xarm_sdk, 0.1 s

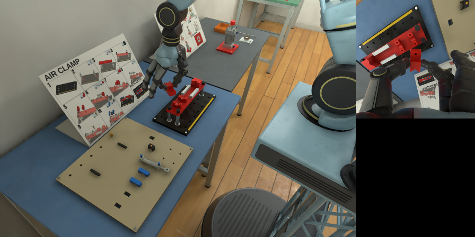R 589 78 1012, 1 0 -100, 39 92 0, 22, tips 0 -24 175, 30 94 176, 0 21 178, -30 94 176. Camera 109 683 1547, 42 -60 -68, -79 -61 5
arm.set_servo_cartesian([589.5, 77.7, 1011.9, 179.8, 0.3, 156.9])
arm.set_gripper_position(121)
arm.move_thumb(0.0, -24.0, 175.2)
arm.move_index(30.3, 94.3, 176.2)
arm.move_middle(0.0, 20.9, 177.6)
arm.move_ring(-30.3, 94.5, 176.3)

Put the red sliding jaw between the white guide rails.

arm.set_servo_cartesian([577.7, 42.8, 1020.4, 180.0, 0.0, 138.5])
arm.set_gripper_position(39)
arm.move_thumb(0.0, -6.0, 168.5)
arm.move_index(30.3, 94.9, 176.4)
arm.move_middle(0.0, -6.4, 165.7)
